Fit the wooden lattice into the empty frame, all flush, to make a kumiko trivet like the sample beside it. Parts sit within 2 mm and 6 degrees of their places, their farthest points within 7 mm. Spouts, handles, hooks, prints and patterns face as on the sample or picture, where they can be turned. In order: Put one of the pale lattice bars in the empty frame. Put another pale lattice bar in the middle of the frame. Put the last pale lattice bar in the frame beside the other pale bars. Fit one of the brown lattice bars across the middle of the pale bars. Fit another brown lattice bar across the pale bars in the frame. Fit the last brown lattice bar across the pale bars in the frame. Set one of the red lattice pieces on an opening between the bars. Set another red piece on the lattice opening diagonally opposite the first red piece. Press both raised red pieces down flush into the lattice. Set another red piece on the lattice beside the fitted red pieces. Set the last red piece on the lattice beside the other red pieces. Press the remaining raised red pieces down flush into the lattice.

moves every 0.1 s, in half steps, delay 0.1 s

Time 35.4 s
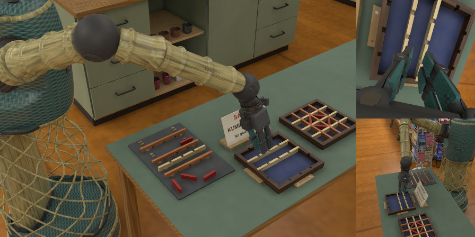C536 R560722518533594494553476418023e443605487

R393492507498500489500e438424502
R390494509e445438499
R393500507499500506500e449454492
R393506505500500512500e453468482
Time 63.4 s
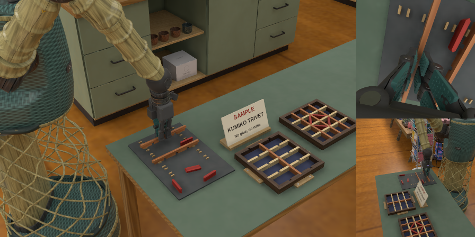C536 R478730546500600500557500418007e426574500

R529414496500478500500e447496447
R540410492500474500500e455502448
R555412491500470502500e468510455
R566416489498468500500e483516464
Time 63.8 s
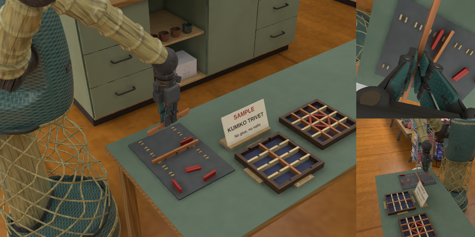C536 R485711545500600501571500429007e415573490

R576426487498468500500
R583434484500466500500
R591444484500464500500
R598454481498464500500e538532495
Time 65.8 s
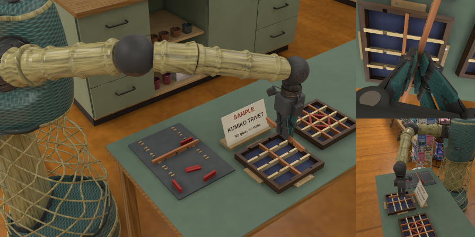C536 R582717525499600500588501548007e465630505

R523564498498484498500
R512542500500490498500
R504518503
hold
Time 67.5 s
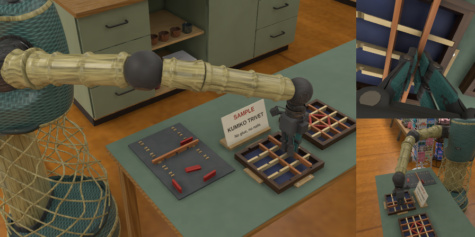C536 R586733524500600500582500557007e471645510

R500514500
R503516496
R505514493496500497500
R506512491
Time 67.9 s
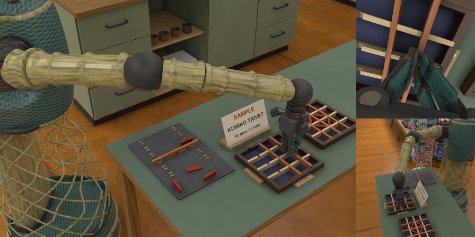C536 R586734524499600501582500557007e471646510

R505512493
R500514498498500500500
R497512505500500500500
R497514504
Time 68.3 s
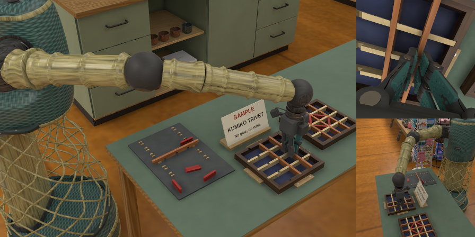C536 R586734524500600500582500557007e471646510

R500514502
hold
hold
hold
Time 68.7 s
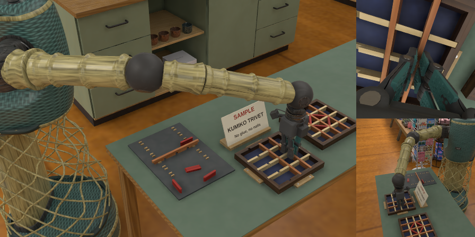C536 R586736524499600501582500557007e471647510

R500508500
R500514500
R500518500
R500518500
R500518500
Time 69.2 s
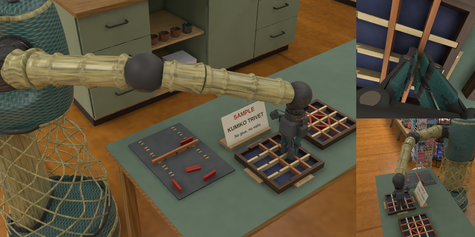C536 R586736524500600501582500557007e471647510

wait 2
R500512500
R500506500
R500502500
R500500500500500500513
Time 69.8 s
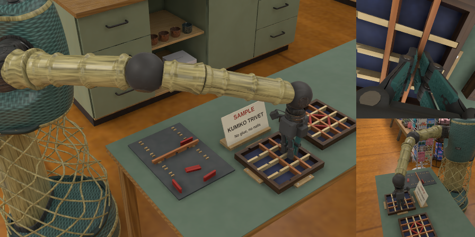C536 R586736524500600500582500557007e471647510

hold
hold
hold
R500494502
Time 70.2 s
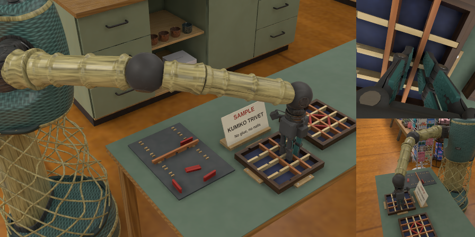C536 R586737524500600501582500557020e471646510

R500474502
R498454502500502498500
R490456500499508494500
R480474500498516487500e472450456
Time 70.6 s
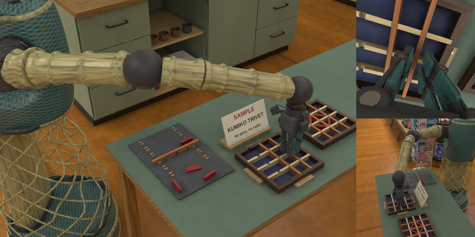C536 R586730524501600501583499556020e470643509

R469482500498522481500e457438438
R462480498500526478500e449424439
R451478500501528474500e442418442
R444478503501528474500
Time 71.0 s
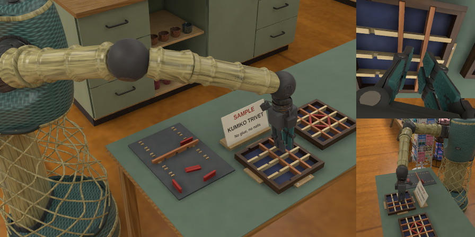C536 R579726523516599498590486541020e462629498

R436482502505526475500
R431484500507528477503
R420488500508530479503e441420478
R412488503510530482500e443418489
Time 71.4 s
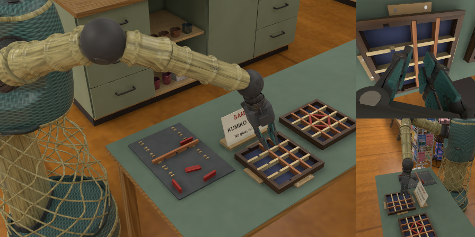C536 R565722524534594495592467521023e449611489

R404490503511532486500e444420497
R398492502512534490500e444422505
R394496501513536495500e447430508
R392498501515536499500
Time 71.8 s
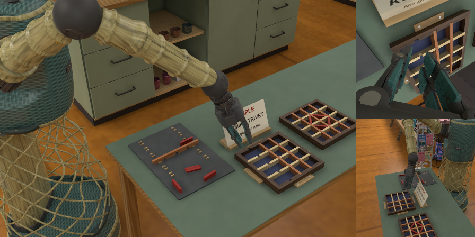C536 R544721524543590493590456495023e436593489

R390500500516534503500
R392504501515534507500e451462490
R396506501514534511500e455476483
R402510501515534515500e460484478
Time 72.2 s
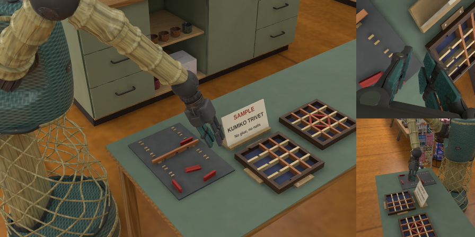C536 R520721524540591493586460467023e424581489

R410510500515534517500e466492475
R416512500512532521500e471500472
R424514501512530523500e477508471
R431514500511530525500e484512470
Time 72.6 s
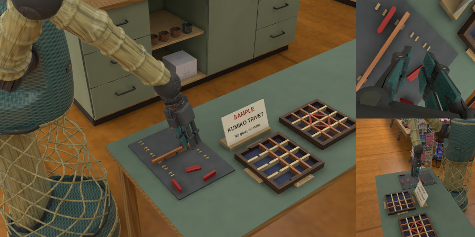C536 R500723524527596495579475444023e416578484

R436518502509530526500e491516472
R445520501509528526500
R455520501507528524500
R463520501506526520500
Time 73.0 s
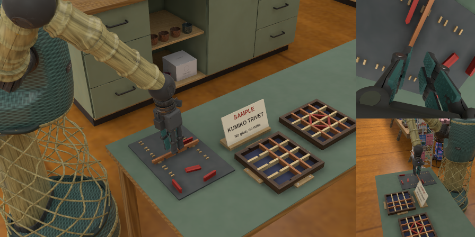C536 R486727524509600498567492426023e413581478

R475516501503520515500
R485510501502512509500
hold
R498500500500502502500
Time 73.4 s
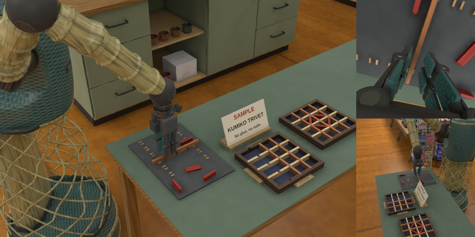C536 R481730524501600500558500418023e414583477

R500500500
hold
hold
hold
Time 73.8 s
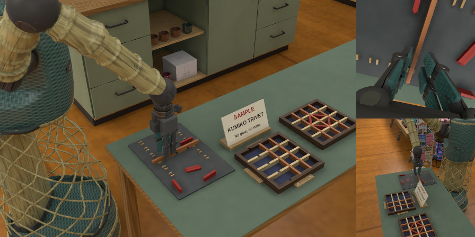C536 R481730524500600500557500418023e414583477

R516504513
R530508524
R535510527500500500500
R534510523e530514512
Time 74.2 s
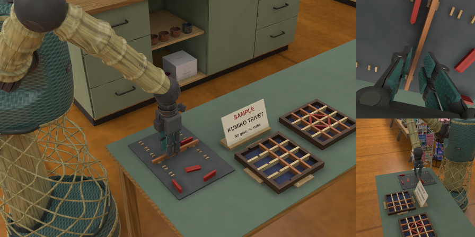C536 R486731528500600500557500418023e420584481

R518518514
R505522505
R502516500
R500506500
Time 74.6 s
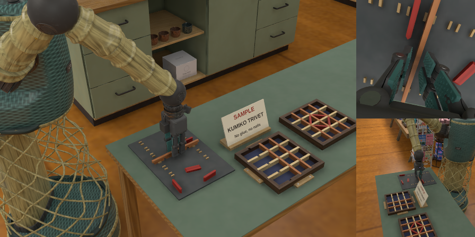C536 R489735530500600500557500418023e424586482

hold
hold
R500500502500500500476
hold
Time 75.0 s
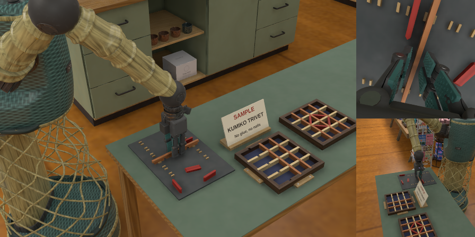C536 R489735530500600500557500418023e425587482

hold
hold
hold
hold
R500482500
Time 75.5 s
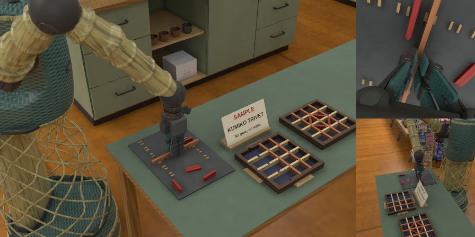C536 R489735530500600500557500418007e425587482

R502466500500502500500
R508462500500508500500
R515466497500518500500
R528474493500526500500e495494503
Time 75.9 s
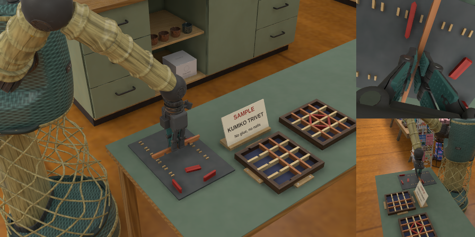C536 R490729530500600500553500415007e422584482

R538482491500532500500
R549488487500534500500
R556488487500534500500
R562488486500536500500
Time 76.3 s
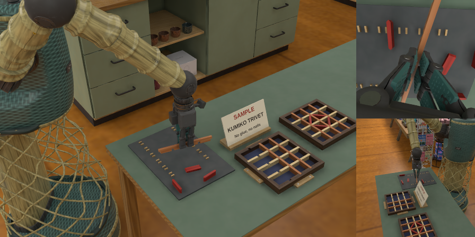C536 R499725527500600500532500405007e423583484

R564490484500536498500e527510518
R569494481500536498500e529516516
R571496480500536500500e535518519
R575496482500534500500e538520524
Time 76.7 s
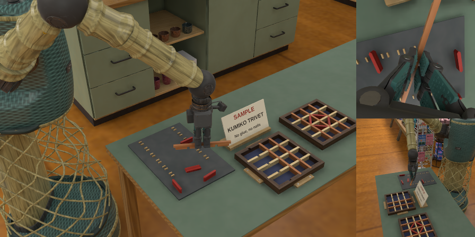C536 R514724523500600500505500400007e428586488

R577496483498534498500e538520526
R575498482498536498500
R575500480500536498500
R577500481500536498500
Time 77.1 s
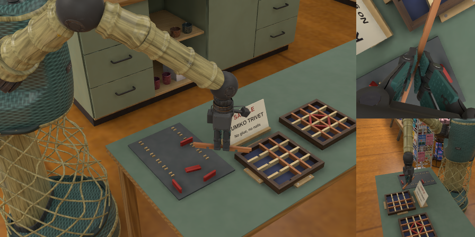C536 R530723519500600500478500402007e437591493

R575502482500534500500
R573504484498534500500e542536525
R571506484498536498500e540536524
R567508483500536498500
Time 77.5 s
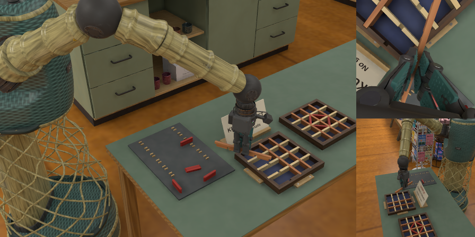C536 R547724515499600500453500412007e446598499

R562510484500536498500
R558512485498534498500
R553514488498534498500
R543514490500532500500
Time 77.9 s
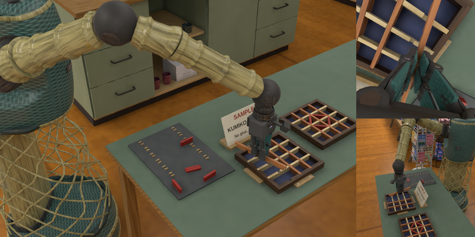C536 R560727512500600500431500427007e455606505

R532514492500530500500
R520510494498522498500
R511506498498512498500
R504502501
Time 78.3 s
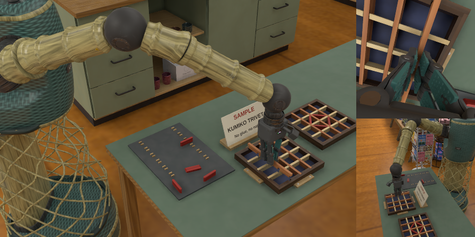C536 R567730510500600500418500442007e461613510

R500500500500502500500
hold
hold
hold
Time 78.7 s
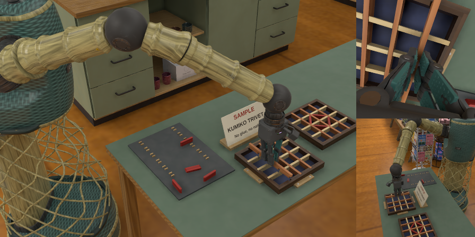C536 R567730510500600500418500443007e461613510

hold
hold
hold
R500498502
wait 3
R500506502
R500512502
R500512502
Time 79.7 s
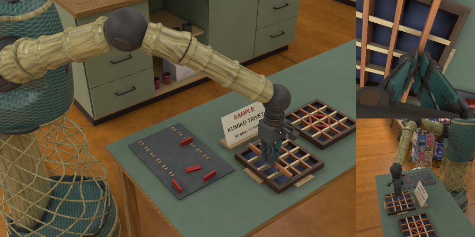C536 R567731510500600500418500443007e461613510

R500510502
R500510502
R500510500
R500510500
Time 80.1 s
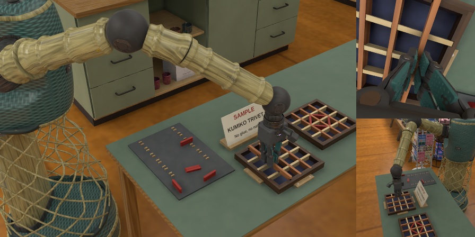C536 R567733510500600499418500443007e462615511

hold
hold
R500514500
R498518502e502512490
R497518505504500503500e502514490
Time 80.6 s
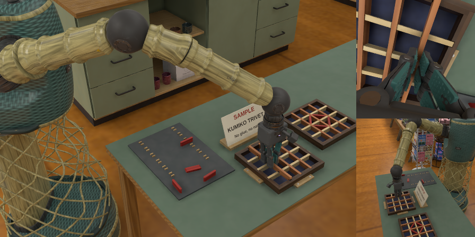C536 R567733510501600499418500443007e462615511

R494518509e502512492
Re503510495
R495514505
R500514500500500500500
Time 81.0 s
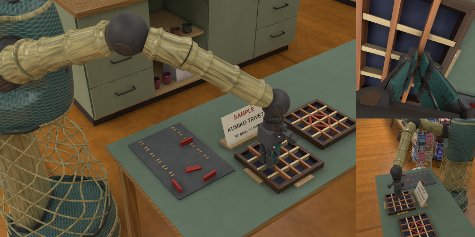C536 R566734511500600501418500443007e462616509

R503514495498500500500
R503516496
R502516498
R500514500
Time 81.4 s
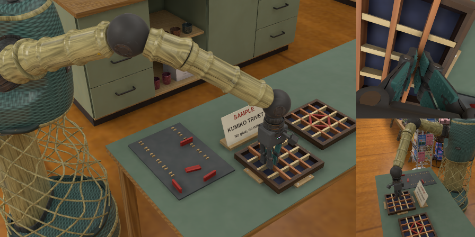C536 R566735511499600501418500443007e462617509

hold
hold
R500518500
R500522500
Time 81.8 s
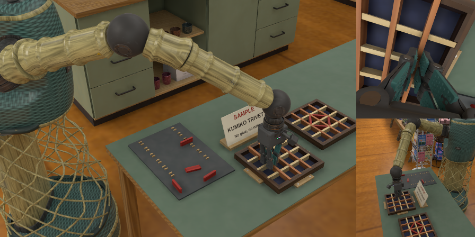C536 R566735511500600501418500443007e462617509

R500526500
R500528500
R500526500
hold
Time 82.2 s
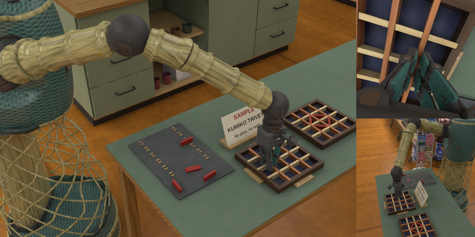C536 R566737511500600500418500443007e462617510

hold
R500510500
R500504500500500500500
R500502500
R500500500500500500510
R500500500500500500509
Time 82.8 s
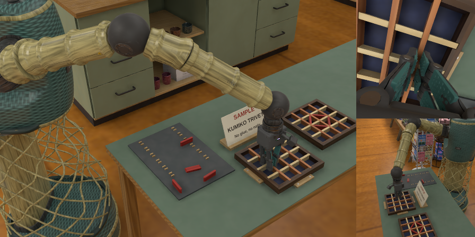C536 R566737511500600500418500443007e462617510

hold
R500498502
R500494502
R500474502
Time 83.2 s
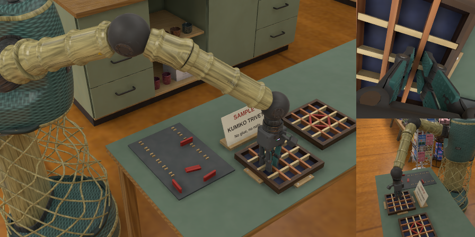C536 R566737510500600500418500443016e462617510

R500458502
R498466502
R498486502
R500500500502500502500
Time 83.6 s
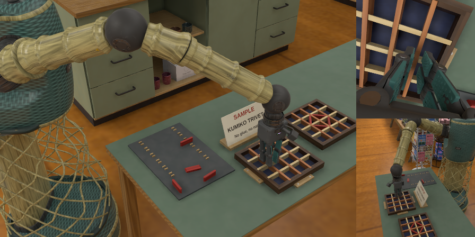C536 R566730511501600500418500443016e461613510

R502502500502500502484
R500500500500500500500
hold
hold
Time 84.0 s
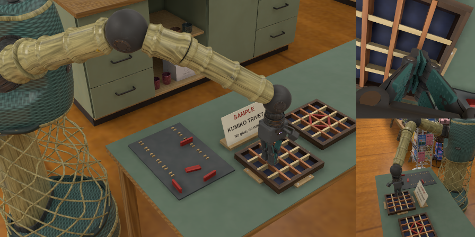C536 R567731511500600500418500443000e461614510

R500502500
R500512500
R500520500
R500522500
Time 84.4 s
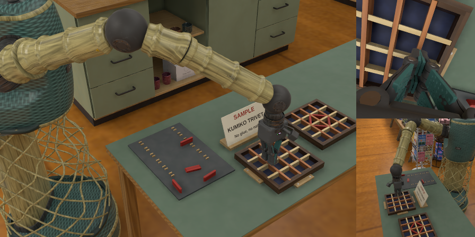C536 R566731510500600500418500443000e461614510

R500522500
R500518502
R500522502
R500524500
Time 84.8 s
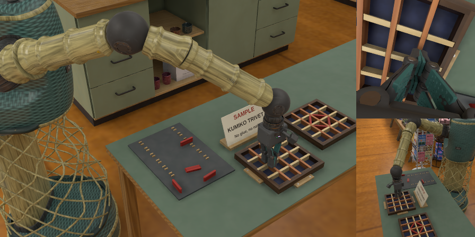C536 R566734510500600500418500443000e462616510

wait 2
R500510500
R500494500500500500510
R500478500
R498464502500500498504
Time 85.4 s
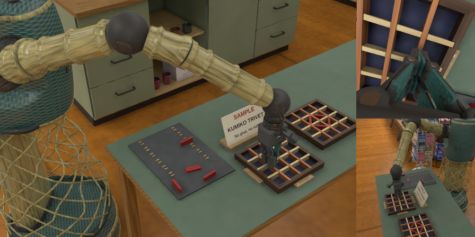C536 R567733510500600500418500443005e462615510

R491464502499492494500e482470488
R485474501496484489494e475464483
R480480500495478485500
R474478499493474482503
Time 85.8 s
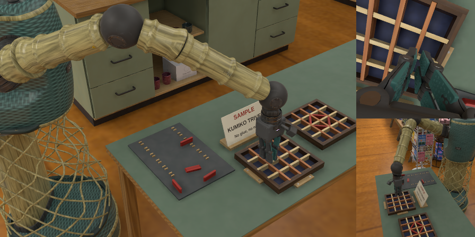C536 R565727511504600499421503438010e458609508

R465478501492472480500
R461480502490472480504
R456484503489472484500
R451488502489470485504
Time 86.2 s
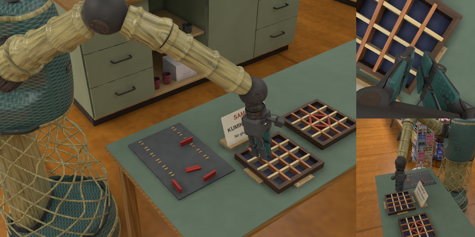C536 R558723510520598496437510423017e448596505

R445492501490468490500
R439494500489468494505e460460488
R436498502488468498500e464466489
R436500503487468502500e466470487
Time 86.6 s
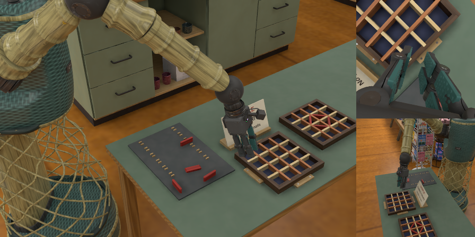C536 R546721511529595494457507410027e439586503

R436504503489466506500e469478482
R436508503490466508500e472486476
R438512502491468513500
R443514501495470515500
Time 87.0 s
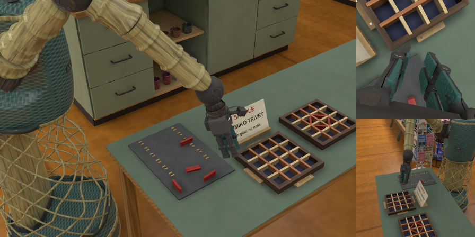C536 R531722511528596493485498401027e431580498

R449516502496470518500
R451518502498470520500
R457522502500470522500
R461524502502472523500
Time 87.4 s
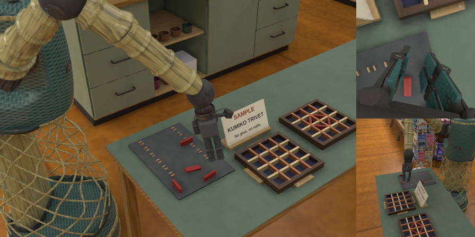C536 R521725511518598496505495400027e428583491

R469524502502474521500
R475524501503476517500e503538464
R484518501502482513500e503530474
R489512502500490508500
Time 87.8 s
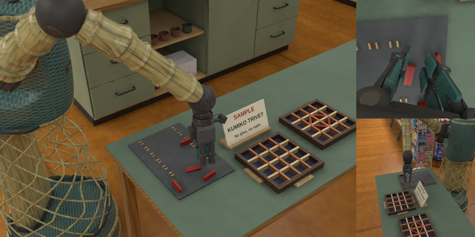C536 R514730512504600499526498403027e428590482

hold
R500500502500498500500
hold
hold
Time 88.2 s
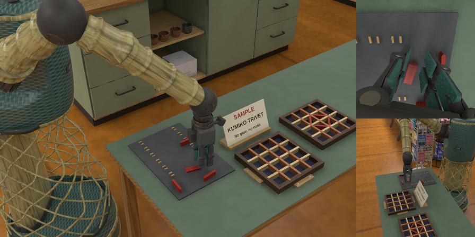C536 R512732512500600500531500405027e428593480

R498512502
R496522501502502500500
R496524501
R498518500
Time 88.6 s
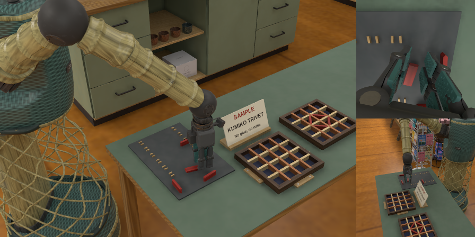C536 R512734512500600500531500405027e429594480

R500510502
R500504502
hold
hold
